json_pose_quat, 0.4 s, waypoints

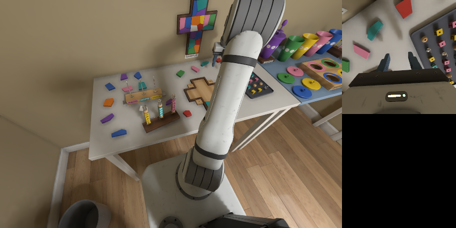R 555 -345 54, 7 -2 -100, -38 -93 -1, 51. Camera -8 128 527, 54 -18 -82, -31 -95 0
{"arm": {"position": [0.555, -0.345, 0.054], "rotation": [0.004, 0.980, -0.193, 0.039], "gripper": 0.051}}

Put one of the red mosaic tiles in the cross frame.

{"arm": {"position": [0.634, -0.402, 0.051], "rotation": [-0.005, 0.997, 0.049, 0.059]}}
